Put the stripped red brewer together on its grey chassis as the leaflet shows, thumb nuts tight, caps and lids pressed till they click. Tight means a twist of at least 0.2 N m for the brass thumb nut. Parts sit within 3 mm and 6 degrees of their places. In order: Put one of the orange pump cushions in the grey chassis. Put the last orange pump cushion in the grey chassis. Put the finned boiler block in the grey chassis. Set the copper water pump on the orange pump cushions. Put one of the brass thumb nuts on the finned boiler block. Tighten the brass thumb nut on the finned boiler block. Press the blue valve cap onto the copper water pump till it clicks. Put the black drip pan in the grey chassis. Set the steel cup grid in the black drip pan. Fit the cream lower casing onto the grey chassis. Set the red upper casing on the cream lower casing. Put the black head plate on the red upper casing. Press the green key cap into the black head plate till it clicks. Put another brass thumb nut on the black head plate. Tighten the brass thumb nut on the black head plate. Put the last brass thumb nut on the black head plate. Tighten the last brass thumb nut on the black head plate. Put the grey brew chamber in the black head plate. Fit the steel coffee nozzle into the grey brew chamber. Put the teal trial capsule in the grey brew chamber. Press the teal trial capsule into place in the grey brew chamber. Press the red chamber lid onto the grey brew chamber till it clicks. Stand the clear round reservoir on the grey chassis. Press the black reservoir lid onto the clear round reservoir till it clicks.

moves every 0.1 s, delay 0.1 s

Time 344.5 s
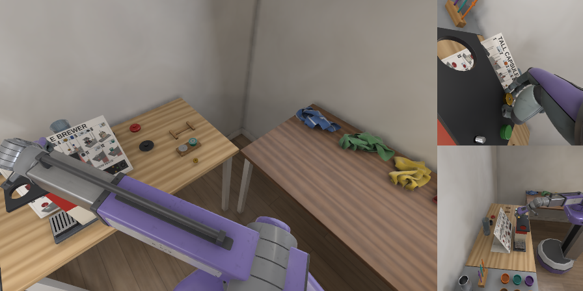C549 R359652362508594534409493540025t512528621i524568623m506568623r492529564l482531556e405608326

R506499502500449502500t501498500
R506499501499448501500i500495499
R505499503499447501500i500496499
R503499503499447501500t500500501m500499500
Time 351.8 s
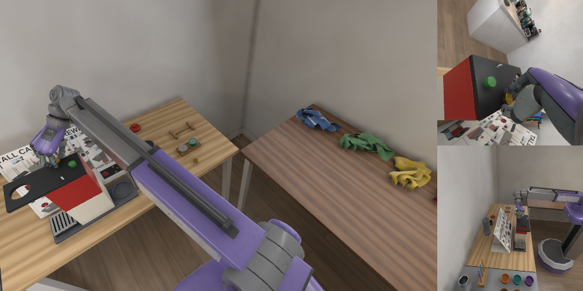C549 R360652362465594505465492407022t513529621i524566623m507567623r491531577l482532570e403608372

R501500497500551500500t503511497r500499496
R500500498500552501500i499495499r500499496l502499496
R500500497501553501500r500499496l501499496
R499500498501552501500r500499496l501499496
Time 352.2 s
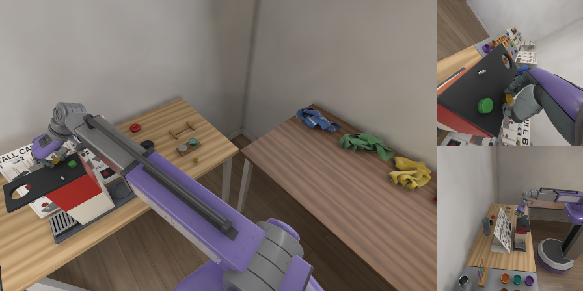C549 R360652362476594524415492448019t513531621i524565623m507566623r492530574l483531565e413608356

R498500498501552501500r500499496l501500496
R498500499501553501500r500499496l501500497
R498501500501553500500r500499496l501500497
R498501500502551500500r500499496l500500498
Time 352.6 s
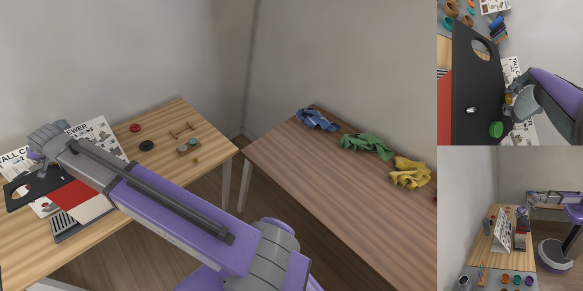C549 R359652362503594533405493530019t513531621i524565623m507566623r492529569l484530559e408608330

R498501501502553500500
R498500502501553499500r500500496l500501499
R498500503501553499500
R499500503501550499500
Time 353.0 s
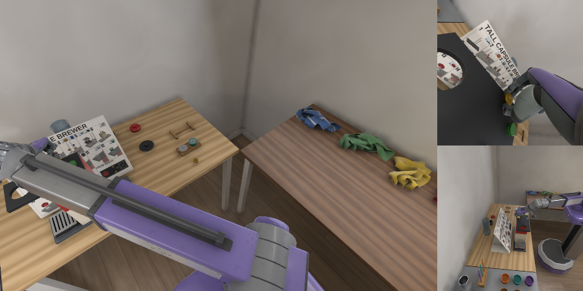C549 R359652362523594524444493582019t512531621i524565623m507566623r492528566l483530557e393608321

R500499502501532499500
R501499501501512499500
hold
hold
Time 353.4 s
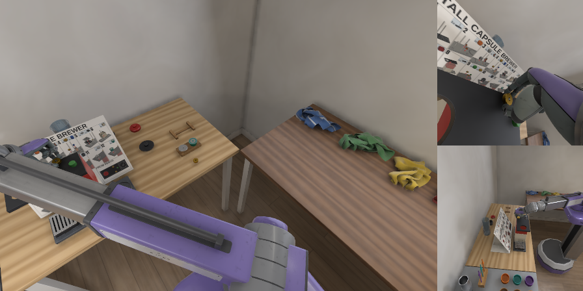C549 R359652362531594515478492597019t512530621i524564623m507566623r492528565l483531557e377608321

R501500500t503508498i499497500m499495499
Rt501503500i500499500m500498500r500500499
R501500500500499500500t500499500i500500499m500501500r500500501
R501500500500497500500i500501500r499500500
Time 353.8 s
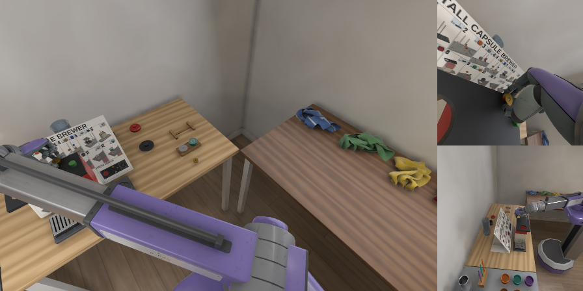C549 R358652362531594515478492597021t512530622i524565623m507566623r492528565l483531557e377608321

R502500499500487500500t500499500i500502500r500500499
R503500498500474500500t500499500i500503500m500501500r500500499
R504500498500462500500t500497500i500503500m500503500
R505500498500457501500t500495500m500504499
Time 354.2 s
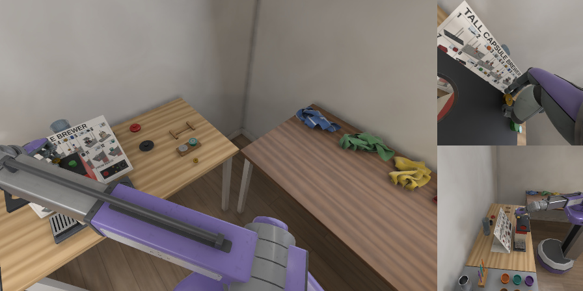C549 R358652362526594524447492584025t512528621i524568623m507569623r492528565l483531557e388608320

R505500499501470501500t500495500
R503499500501488501500m500501500
Rt500496500
Rt500497501
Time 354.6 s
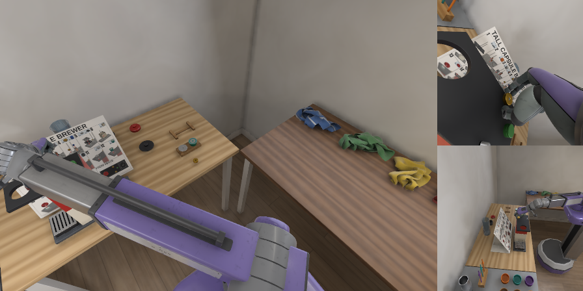C549 R359652361518593531427492567030t512525621i524569623m507571623r492528565l483531557e397609321

Rt503499501i499496499m500499500r499503513l499502514
Rt503504501i500493499m500496500
R501500500t503507501m500492500
Rt503511501i500501500m500490500
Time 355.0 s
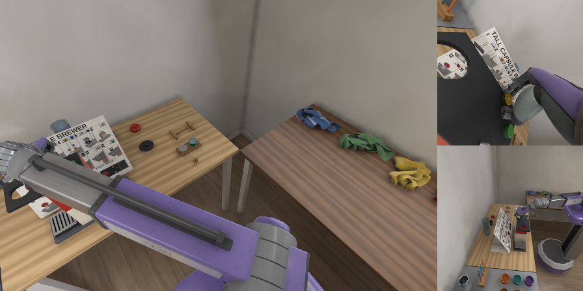C549 R359652362518593531427492567024t512527622i525565623m507567623r491531578l482532570e397608321

Rt503506498i499497499m499498498r500500499l501500500
R502501500499501500500t504516493i498490497m499493495r500499496l501499497
Rt506528486i497483495m499485492l501499496
R501500500500501501500t506529486i497482495m499484493r500499496l501499496
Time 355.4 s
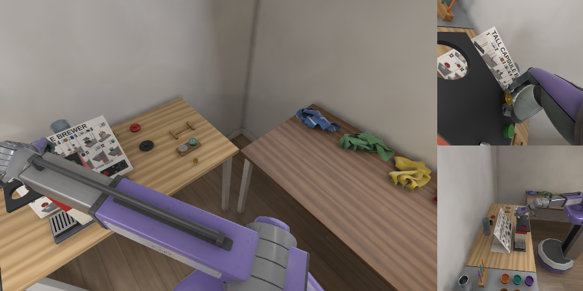C549 R359652361518594530427492568018t513532620i524564622m506566622r491531576l483532567e396608322

R501499500501501501500t506530485i497481494m499483493r500499496l501499496
R501499500500504500500t505527488i498483495m499485494r500499496l501500496
R501499500500508500500t505525489m500486495r500499496l501500496
R500499501500512500500t505520492i497487497m500488496r500499496l501500496
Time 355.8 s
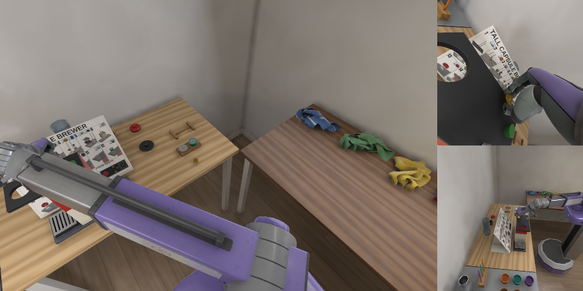C549 R359652361519594529430492571018t512532621i525563622m505565622r492530572l483531563e396608321

R500500501500515500500i497488497r500499496l501500496
R500500501500517500500t505522490i497487496m500488495r500499496
R500500501500518500500t506526488i497484495m500486494r500500496l500500498
R500500501500517500500t506529486i497483494m500484493r500500496
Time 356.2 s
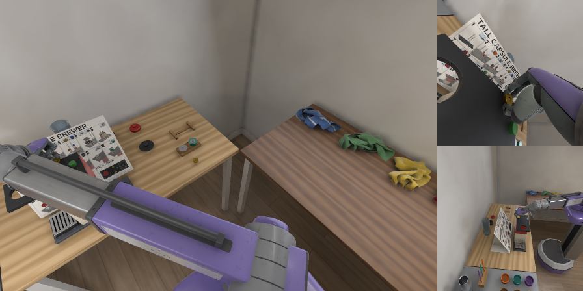C549 R359652362524594524448491585018t512531621i524563623m506565622r492528568l484531558e389608320

R501500501500517499500t507531485i497482494r500500496
R501499501500518499500
R501499501500516500500m498484493
R501500500500510500500t508528487i497484495m498485493r500501497
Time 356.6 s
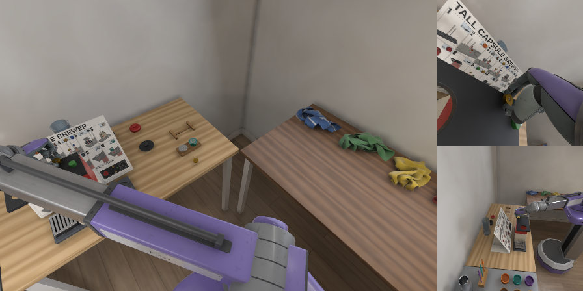C549 R359652362530594517473491596018t511531621i524563622m507565622r492528565l483531557e379608320

Rt507521492i498489497m499489496
R502499500t507523490i498487496m500488495
Rt507526488i498485495m500487494
Rt505522491i498488496m499489495r500500499
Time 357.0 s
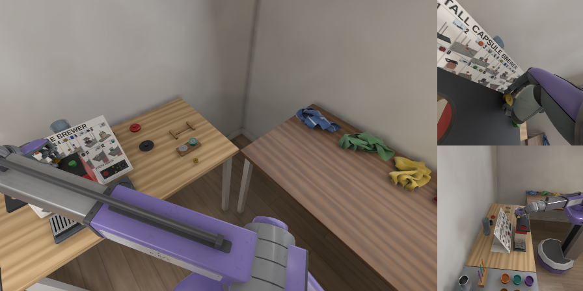C549 R359652362531594516476491597018t512531621i524563622m506565622r492529564l483531556e377608320

Rt501508498i499496499m499496499l501500500
Rt499500500i499500500m500501500r499500500l501500500
Rt500499500i500501500r499500500l500500501
R502500500500499500500t500499500m500501500r500500499l500500501
Ri500501500m500501500r500500499
R502500500500497500500t500497500i499503500m500503500
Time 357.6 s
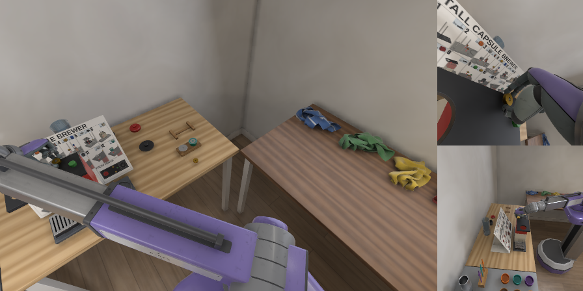C549 R359652362531594516476492597022t511529621i524565623m506567623r492529564l483531557e378608320

R502500499500487500500t502493500i499506500m500505500r500500503l500500504
R503499499500475500500t503492501i500506500r500501506l500500505
R504499498500462500500t504492501i500503500m500502500l500501510
R505500498500457501500t504494502m500499500l500500505
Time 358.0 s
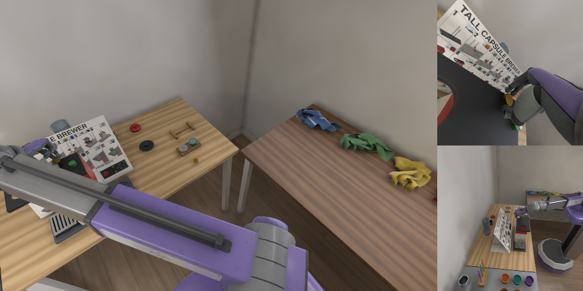C549 R359652362528594521458492590030t513526620i523571623m506572623r492529568l483531560e384608320

R505500499501470501500t502494502m500499500r499501503
Rt501494502r499501503l500501502
Rt501494502
Rr500501503l500501502
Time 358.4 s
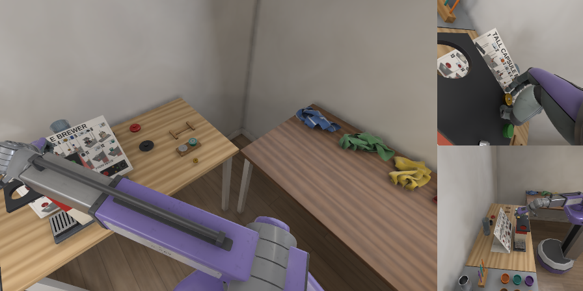C549 R359652361517594531425492566032t516524621i523571623m506571623r491531573l482531565e397608321

Rt500497501i500501500m500499500r500501504l500501505
Rt500502501i500497500m500495500
Rt499506500i500494500m500492500r500500502
Rt500509500i500490500m500490500
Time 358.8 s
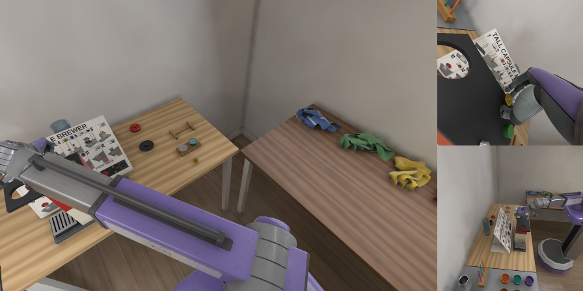C549 R359651361517594531425492566027t515526622i523569623m506568623r491532578l482532570e397608322

Rt500507500m500499500
R502501501500501500500t502505498i500500499m500496497r500499498l501500499
Rt503518492i499494497m500489494r500499496l501499497
Rt505529485i498486495m499482491r500499496l502499496
